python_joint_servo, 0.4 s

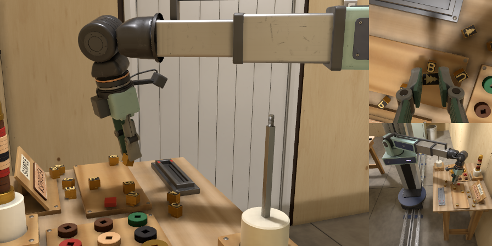R joints -60 89 129 111 -13 -96 -45, 430 558 885, 13 -21 -97, -96 -25 -8, 21. Torso joints 626. Base. Camera -353 719 1140, 91 -32 -24, -33 -94 0
arm.servo_j([-1.047, 1.556, 0.129, 0.111, -0.224, -1.675, -0.781])
arm.gripper.move(0.021)
torso.move(0.626)
base.move(0.000, 0.000, 0.000)

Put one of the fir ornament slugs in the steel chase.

arm.servo_j([-0.919, 1.568, 0.125, 0.107, 0.013, -1.800, -0.145])
arm.gripper.move(0.000)
